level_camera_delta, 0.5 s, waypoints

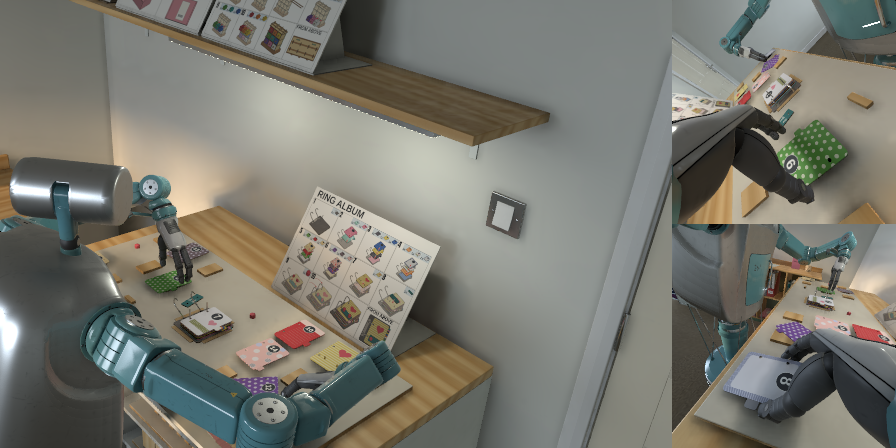R -8 974 1064, -38 86 -34, -63 2 78, 70, tips 15 4 125, 21 91 126, 6 87 124. L -358 954 1587, 1 100 -1, -67 1 74, 88, tips 15 5 124, 21 -98 126, 4 -98 126. Base. Camera 1005, 3 44 90, 100 -8 0

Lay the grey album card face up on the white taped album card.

R501500498500501500507t500496500i500504500m500504500 L500500500t500500500i500501500m500500500
